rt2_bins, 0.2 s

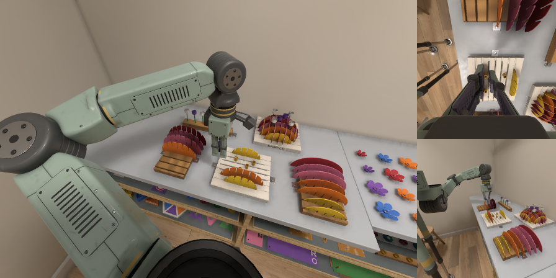R 582 -62 128, -1 -1 -100, 93 -36 0, 9. Base. Camera 238 -5 514, 72 -4 -70, -6 -100 0

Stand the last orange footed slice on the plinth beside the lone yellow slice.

0 148 161 128 128 127 129 227 128 128 128
